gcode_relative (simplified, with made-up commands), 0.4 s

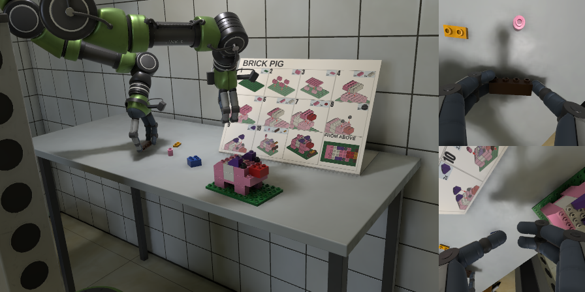R 367 -297 871, 0 0 -100, -66 -75 0, 14, tips 0 -16 129, 12 15 130, -12 15 130. L 336 3 775, 2 -5 -100, -94 -35 0, 55, tips 0 37 145, 12 -33 146, -12 -39 146. Base. Camera -439 -920 1138, 74 60 -31, 61 -79 -6

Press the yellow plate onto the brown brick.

T1 G91 G1 X-0.2 Y0.4 Z0.2 A0.0 B0.0 C0.0 S13.4
T2 G91 G1 X-1.3 Y0.8 Z9.9 A-23.0 B-10.0 C16.3 S40.9
